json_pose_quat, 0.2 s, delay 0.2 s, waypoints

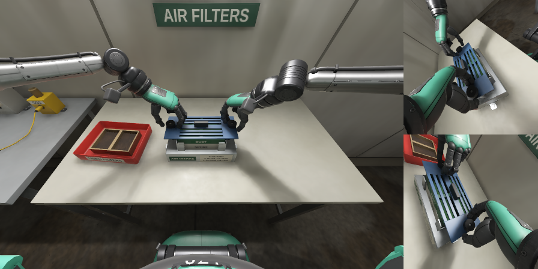R 478 -109 940, 0 -1 -100, 79 61 -1, 42, tips 15 18 124, 24 75 125, 6 75 125, -9 39 65, -21 40 58. L 478 107 941, 0 1 -100, -4 100 1, 42, tips 15 -19 124, 24 -75 125, 6 -75 125, -10 -40 65, -21 -38 58. Base. Head 0 41. Camera 145 0 1274, 65 0 -76, 0 -100 0
{"right": {"position": [0.478, -0.109, 0.940], "rotation": [0.002, 0.439, 0.898, -0.005], "gripper": 0.042, "thumb": [0.015, 0.018, 0.124], "index": [0.024, 0.075, 0.125], "middle": [0.006, 0.075, 0.125], "ring": [-0.009, 0.039, 0.065], "little": [-0.021, 0.040, 0.058]}, "left": {"position": [0.478, 0.107, 0.941], "rotation": [0.002, 0.018, -1.000, -0.007], "gripper": 0.042, "thumb": [0.015, -0.019, 0.124], "index": [0.024, -0.075, 0.125], "middle": [0.006, -0.075, 0.125], "ring": [-0.010, -0.040, 0.065], "little": [-0.021, -0.038, 0.058]}, "base": [0.000, 0.000, 0.000], "head": [-0.003, 0.723]}

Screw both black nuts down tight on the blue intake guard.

{"right": {"position": [0.479, -0.109, 0.941], "rotation": [0.000, 0.137, 0.991, -0.001], "gripper": 0.043, "thumb": [0.015, 0.018, 0.125], "ring": [-0.009, 0.039, 0.066], "little": [-0.021, 0.039, 0.060]}, "left": {"position": [0.477, 0.107, 0.940], "rotation": [0.000, 0.331, -0.944, -0.006], "gripper": 0.041, "middle": [0.006, -0.076, 0.125], "ring": [-0.010, -0.040, 0.066]}}
